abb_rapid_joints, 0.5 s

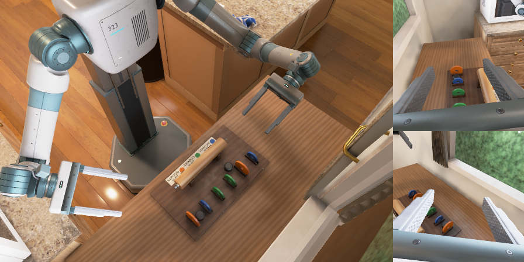R joints 7 39 36 128 -90 87 -17, 512 -379 451, 68 62 -39, 66 -75 -5, 91. L joints 39 29 -17 94 -78 87 -51, 617 114 378, -3 -93 -37, -100 1 5, 91. Torso joints 899. Base. Camera 839 -405 1248, -34 35 -87, 72 70 -1
T_ROB_R: MoveAbsJ [7.0,38.8,36.2,128.4,-90.5,86.8,-16.6], vmax, fine, tool0;
T_ROB_R: g_MoveTo 91.0;
T_ROB_L: MoveAbsJ [39.0,28.5,-17.0,93.6,-78.3,87.4,-50.5], vmax, fine, tool0;
T_ROB_L: g_MoveTo 91.0;
Set_torso [899.1];
Set_base [0.0,0.0,0.0];

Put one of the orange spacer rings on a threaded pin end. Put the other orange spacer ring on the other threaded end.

T_ROB_R: MoveAbsJ [10.8,35.6,15.4,110.4,-95.3,88.3,-45.3], vmax, fine, tool0;
T_ROB_L: MoveAbsJ [33.2,27.5,-23.5,83.6,-90.1,84.4,-66.6], vmax, fine, tool0;
Set_base [0.0,0.1,0.0];
